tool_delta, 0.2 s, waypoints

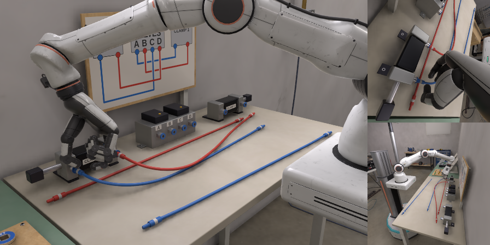R -252 420 801, -19 90 -39, 82 36 44, 10, tips 25 44 155, 25 89 157, 9 62 105, -14 57 93, -30 55 85. Base. Camera 473, 0 34 94, 100 1 0

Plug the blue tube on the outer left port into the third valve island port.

R495514466501502502499t500500500i500500500m500500500r500500499l500500500 B500500500
